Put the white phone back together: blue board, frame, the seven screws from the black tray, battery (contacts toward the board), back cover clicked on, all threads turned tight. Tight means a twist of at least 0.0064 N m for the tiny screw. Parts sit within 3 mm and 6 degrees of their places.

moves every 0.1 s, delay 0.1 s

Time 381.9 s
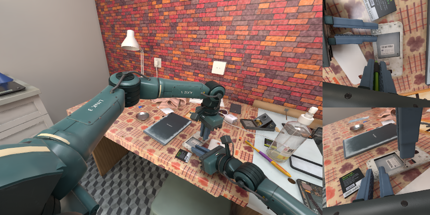C530 R537609352452535580586500552012e600587242 L548603360500600501462500592011e476538342 E535530

hold
hold
R503495495 L499500500
R508488488500500500518 L499494500
R515482476499500500500e521492480 L499491499
R520481467497500498500 L499490499500497500500
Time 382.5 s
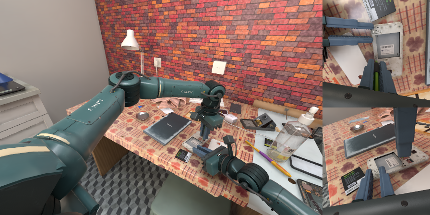C530 R539607350452535580586500552018e602587240 L547602360500600500462500592011e475537341 E535530

R521482466491500495500 L498494499500480500500
R517483472487500492500 L498497498499461500500e498492499
R513484478486500491500 L497499497499449500500
R510488483488499493500 L497499497500446500500
R506493490493499496500 L497500497500445500500
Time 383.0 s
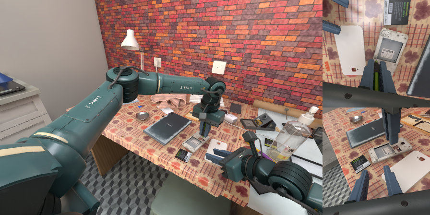C530 R548597335456551574586499551030e614577232 L546599359500600500424500565011e474534341 E535530

R502498497497500498500 L497501498500444499500
L496500498500444499500
L496500497499444500500
L497500497499444500500
L497500497499444500500e497492499
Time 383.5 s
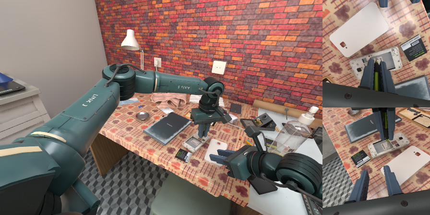C530 R549595332458558570586500552030e615573233 L544599357500600500408500462011e472532341 E535530

L496500497500445500500
L496500497500444500500
L497501496500444500500
L497500496500444499500
L497500497500445499500
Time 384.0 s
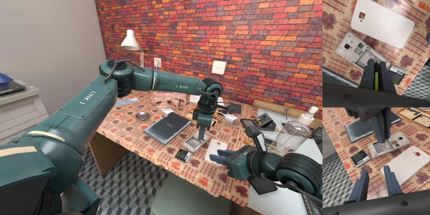C530 R549596332458558570586500552030e615573232 L543599355500600500482500402011e470529341 E535530

L496500498499444500500e498493499
L497500497499444500500e499491498
L497500497500444500500
L496500497500444500500
L496500497499444500500
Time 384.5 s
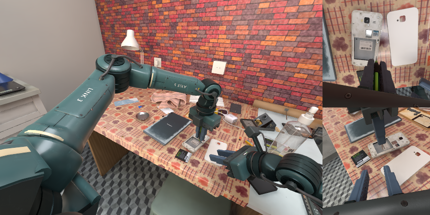C530 R549596332458558570586500552030e615573233 L541599354500600500573500432011e469525340 E535530

L497500497499444500500
L497500497500444500500e500489497
L497500497500445500500
L497499497500444500500
L496500497499444500500
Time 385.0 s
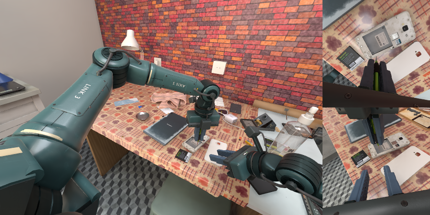C530 R549596332458558570586500552030e615573233 L539599352500600500597500524011e469521339 E535530

L497500497499444499500
L497500497500445499500
L497500497500446500500e502488495
L497502497499454500500
L498503498499466500500
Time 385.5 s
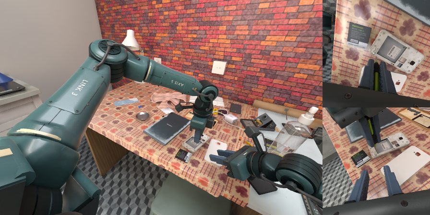C530 R549596332458558570586500552030e615573232 L537599351500600500541500591011e469517338 E535530

L499503499500481500500
hold
L500500500500499500500
hold
hold
L499502499
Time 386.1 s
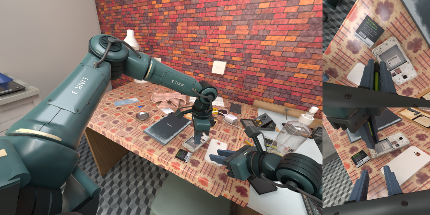C530 R549595332458558570586500552030e615573233 L537600350500600500510500599011e469516337 E535530

L498504499
L498506499
L499506500
hold
hold
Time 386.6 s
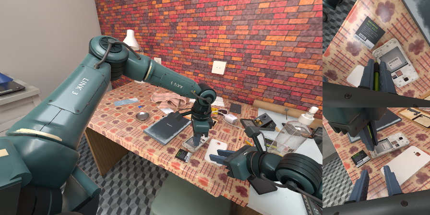C530 R549595332458558570586500552030e615573233 L536602350500600500510500599011e469516338 E535530

hold
hold
L500501500
L500502500
hold
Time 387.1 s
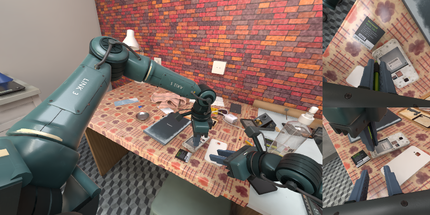C530 R549595332458558570586500552030e615573233 L536603350500600500510500599011e469516338 E535530

hold
hold
L500499500
L500496500
L500494500
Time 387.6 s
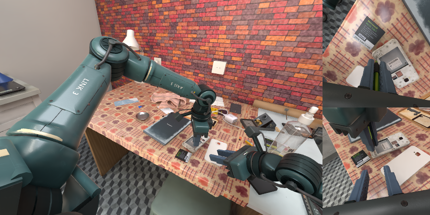C530 R549596332458558570586500552030e615573233 L536603350500600500510500599011e469516338 E535530

L500495500
L500497500
hold
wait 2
L501501500
L501503500
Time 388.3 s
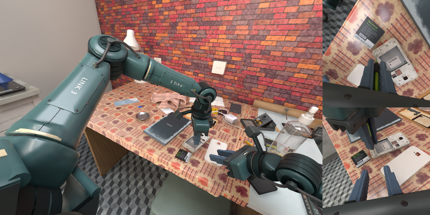C530 R549595332458558570586500552030e615573233 L536601350500600500510500599011e469516337 E535530

L501505500
L500505500
hold
hold
hold
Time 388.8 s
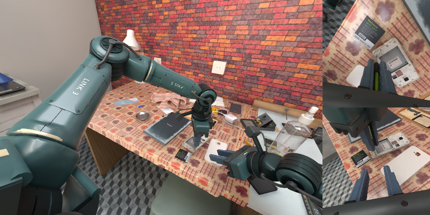C530 R549595332458558570586500552030e615573233 L536602350500600500510500599011e469516338 E535530

hold
L501501499
hold
L501502500
L500502500
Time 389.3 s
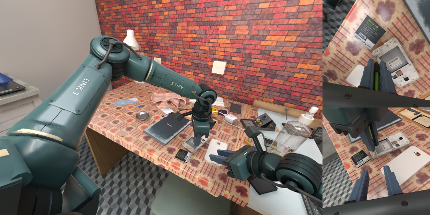C530 R549596332458558570586500552030e615573233 L537602350500600500510500599011e470516338 E535530

hold
hold
hold
L500503500
L500504500500503500500
L500504500500523500500
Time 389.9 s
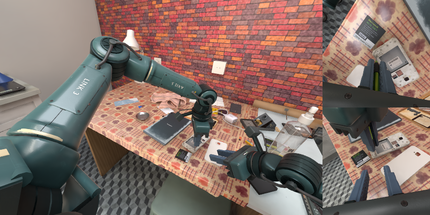C530 R549595332458558570586500552030e615573233 L537603350500600500510500599011e470517338 E535530

L500504500500544500500
L500504500500556500500
L500504500500558500500
L499504500500559500500e497507503
L500504501500559500500e497507503
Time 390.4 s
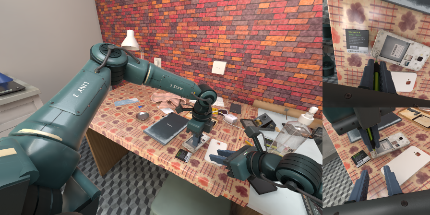C530 R549595332458558570586500552030e615573233 L537603350500600500580500560011e468521340 E535530

L500504500501559500500
L500504501501559500500
L500504501500559500500
L500504501500559500500
L500504500501559500500
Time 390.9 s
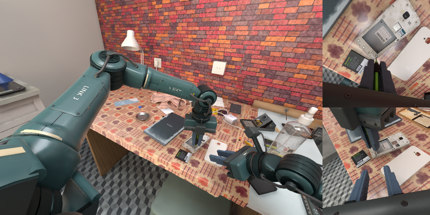C530 R549596332458558570586500552030e615573233 L537603350499600499592500461011e466526341 E535530

L500504500501559499500e498507502
L500504500500559500500e498505501
L500504500500559500500e498505501
L500504500500559500500
L500504500500559500500
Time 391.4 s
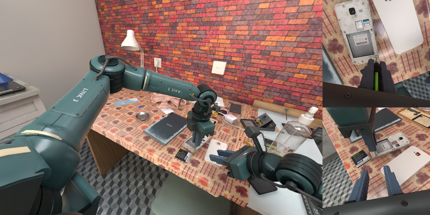C530 R549596332458558570586500552030e615573233 L537603350500600500522500402011e465527342 E535530

L500504500500559500500
L500504500500559500500
L500504500500559500500
L500504500500559500500e500504501
L500504499500559500500
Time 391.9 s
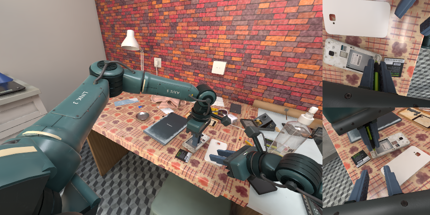C530 R549596332458558570586500552030e615573233 L537603350500600500420500440011e464531342 E535530

L500504499500558501500
L500504499500559501500
L500504499499559501500
L499504499499559500500e499505501
L499504499500558500500e499504501
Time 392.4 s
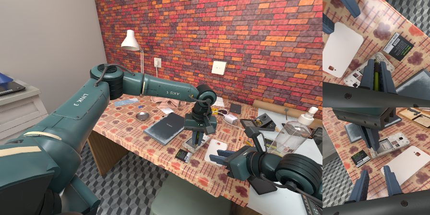C530 R549596332458558570586500552030e615573233 L537603350500600500408500539011e464533343 E535530

L499504499500559500500e500505501
L499504499500555501500e500503500
L499504500500536501500e501503500
hold
hold
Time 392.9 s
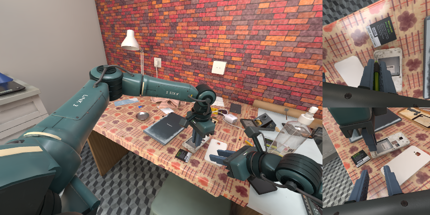C530 R549595332458558570586500552030e615573233 L537602350501600500467500594011e463534343 E535530

hold
hold
L499504500499478501510
L499504500499455501507
L499504500499443500500
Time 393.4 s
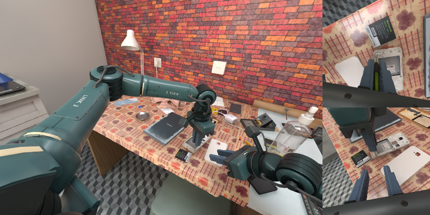C530 R549595332458558570586500552030e615573233 L537602350500600500449500586018e463534343 E535530

L499504500499442500500e502497500
L499504500499442500500e501494499
L500504500499442500500
L499504500499442500500
L499504500499442501500
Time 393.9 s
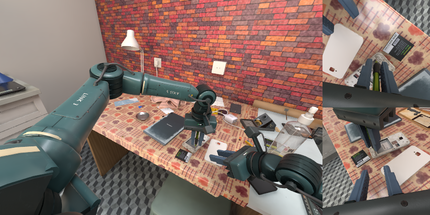C530 R549596332458558570586500552030e615573233 L537602350501600500400501501018e464532343 E535530

L499504500499442501500
L499504500499442500500
L499504500500442500500e501494499
L499504500500442500500e502494499
L500504500499442500500e503495499
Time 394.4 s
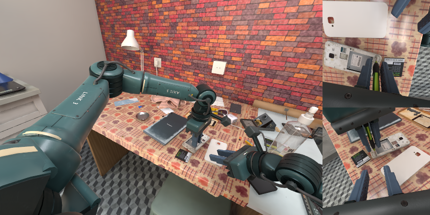C530 R549595332458558570586500552030e615573233 L537603350500600500439500421018e464530342 E535530

L500504500499442500500e502496499
L499504500499442500500e503496499
L499504500499442500500e502496499
L499504500499442500500e503496499
L500504500499442500500e503494498
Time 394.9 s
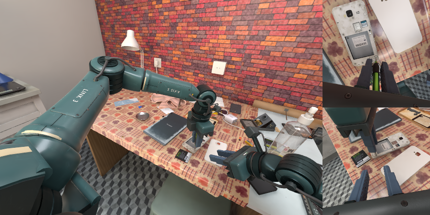C530 R549596332458558570586500552030e615573233 L537603350501600500537500407018e465527342 E535530

L499504500499441500500
L499504500499442501500
L499504500499442501500
L500504501499442500500
L499504500500442500500
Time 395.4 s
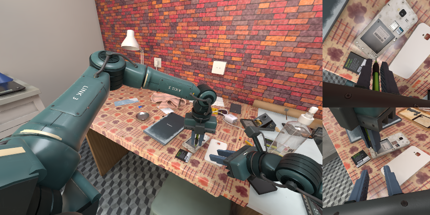C530 R549595332458558570586500552030e615573233 L537603350500600500600500494018e466523340 E535530

L499504500499442500500e505491497
L500504500499442500500
L499503501499442500500
L499504500499442500500
L499504500499450500482
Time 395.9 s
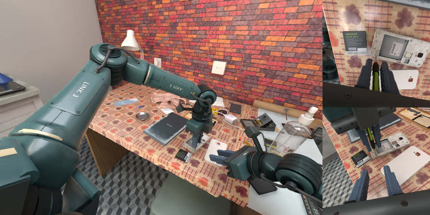C530 R549596332458558570586500552030e615573233 L537603350501600500565500576018e468520339 E535530

L500504500500488501500
L499504500500530501500
L499504500500553501500
L499504500500558500500
L499504500501559500500e497508503
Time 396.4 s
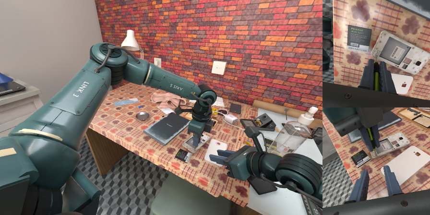C530 R549596332458558570586500552030e615573233 L537603350500600500565500576010e468520339 E535530

L499504500501559500500e498506502
L499504501501559501500
L499504501500559501500
L500504501500559500500
L500504501500559500500
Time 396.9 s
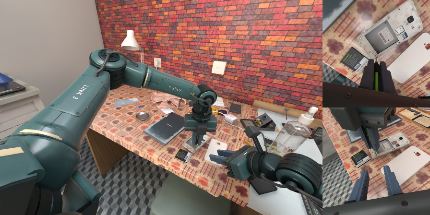C530 R549596332458558570586500552030e615573233 L537603350500600500596500472010e466525341 E535530

L500504500501559500500
L500504500501559500500e498507502
L500504500500559500500e498504501
L500504500500559500500
L500504500500559500500
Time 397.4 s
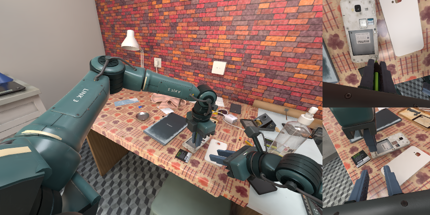C530 R549596332458558570586499552030e615573233 L537603350500600500533500406010e465527342 E535530

L500504500500559500500
L500504500500559500500
L500504500500559500500
L500504499500559500500e499504501
L500504499500559500500
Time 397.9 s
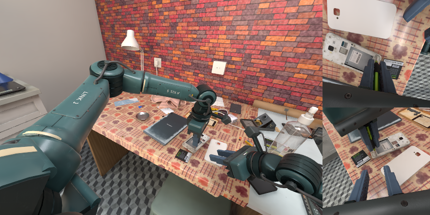C530 R549596332458558570586500552030e615573233 L537603350500600500435500424010e464531342 E535530

L500504499500559501500
L500504499499559501500
L499504499499559501500
L499504499499559500500e500505501
L499504499500559500500e498502500
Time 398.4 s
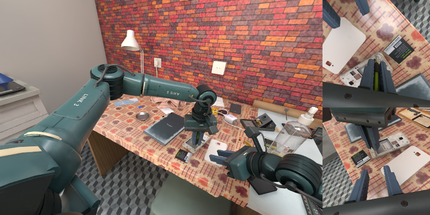C530 R549596332458558570586500552030e615573233 L537603350500600500402500518010e464533343 E535530

L499504499500559501500
L499504499500559501500
L499504500500555501500
L499504500500536501500
hold
